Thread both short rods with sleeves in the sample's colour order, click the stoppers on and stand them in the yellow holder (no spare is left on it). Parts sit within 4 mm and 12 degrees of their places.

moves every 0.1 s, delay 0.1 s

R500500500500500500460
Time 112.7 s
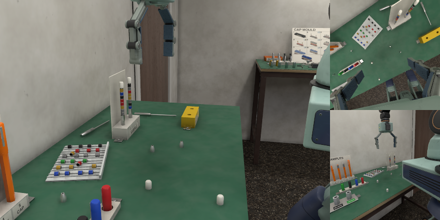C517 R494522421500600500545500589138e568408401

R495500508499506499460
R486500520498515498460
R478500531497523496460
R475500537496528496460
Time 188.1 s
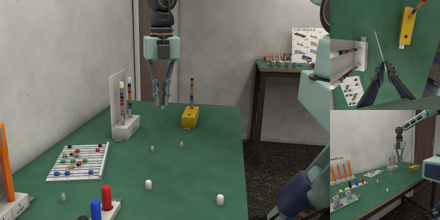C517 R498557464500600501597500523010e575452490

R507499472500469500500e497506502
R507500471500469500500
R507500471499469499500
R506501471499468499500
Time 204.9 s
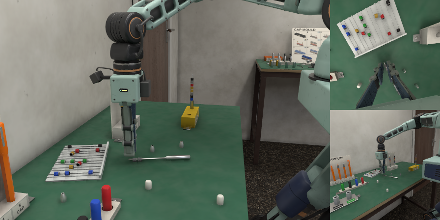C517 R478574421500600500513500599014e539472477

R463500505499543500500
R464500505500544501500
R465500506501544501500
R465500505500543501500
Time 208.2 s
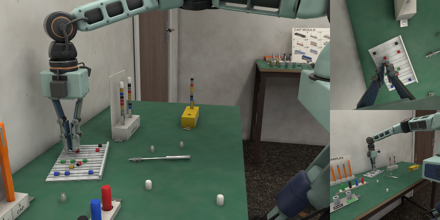C517 R442574426500600500600500497008e521481457

R527499494500461499500
R526500495500461499500
R525500495500460499500
R524500495500459499500
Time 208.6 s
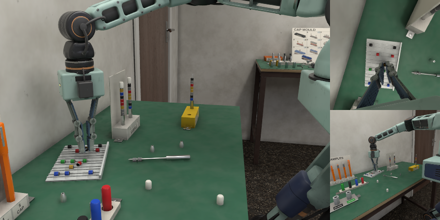C517 R453574424499600500586500551008e526477465

R524500494500459499500
R525501494500460499500
R524501495500462499500e510502513
R522502496500465499500e509504512
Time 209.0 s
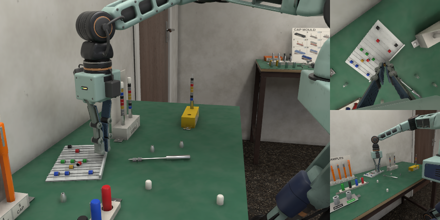C517 R463574422499600500540500592008e531475470

R517504497500471499500
R511504497500478499500
R506506498500486499500
R504508499500493499500
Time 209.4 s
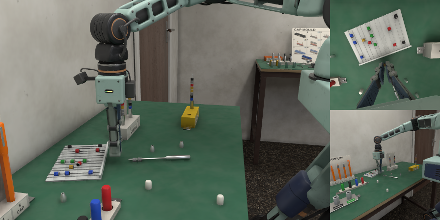C517 R471575420500600500497500600008e534476474

R503507500
R501504500
hold
R500501500
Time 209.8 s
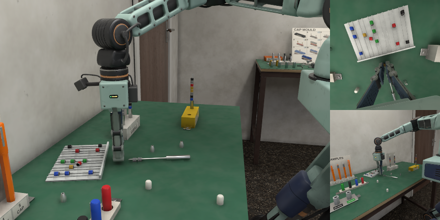C517 R472578420500600500491500600008e534478474

hold
hold
hold
R509502501
R518504502
